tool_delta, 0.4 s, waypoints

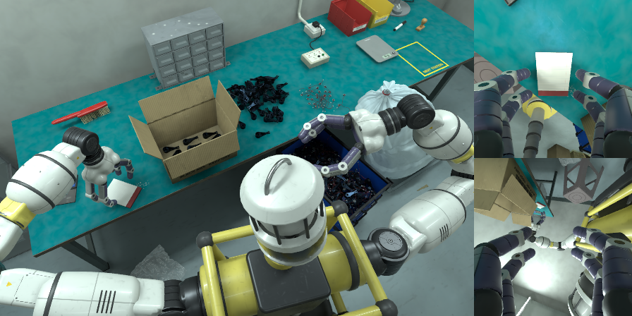R 252 870 575, -89 43 -17, 29 23 -93, 95, tips 29 -60 234, 29 60 235, -29 60 235, -29 -60 235. L -536 1176 605, 1 100 0, 33 0 94, 106, tips 29 66 235, 29 -66 235, -29 -66 235, -29 66 235. Camera 1252, -1 84 54, 100 1 0

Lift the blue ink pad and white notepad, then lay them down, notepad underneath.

R414477457500500500499i500501500m500501500r500500500 L499500400500500500499t500500499i500500500m500500500r500500500
